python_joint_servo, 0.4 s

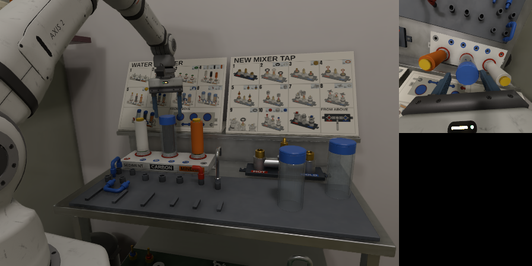R joints -6 44 70 0 66 -17, 715 69 184, 0 0 -100, -39 92 0, 69. Torso joints 508. Camera -92 -338 343, 91 33 -25, 33 -94 -4
arm.servo_j([-0.105, 0.763, 1.223, 0.000, 1.155, -0.296])
arm.gripper.move(0.069)
torso.move(0.508)

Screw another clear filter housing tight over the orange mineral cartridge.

arm.servo_j([0.019, 0.689, 1.313, 0.000, 1.138, -0.561])
